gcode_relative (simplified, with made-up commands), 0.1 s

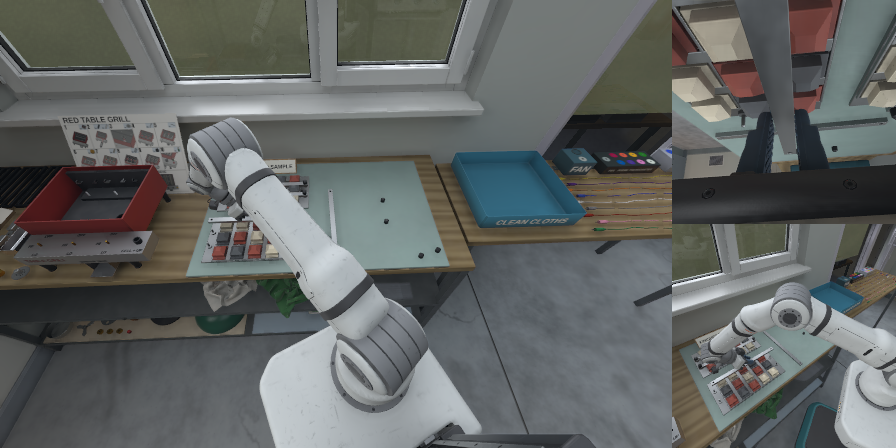R 618 62 90, -27 -59 -76, 91 -42 0, 18. Base. Head -27 52. Camera -9 116 793, 55 -28 -79, -46 -89 0

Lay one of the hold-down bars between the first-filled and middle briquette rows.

G91 G1 X0.0 Y3.8 Z-4.5 A0.0 B0.0 C0.0 S8.3
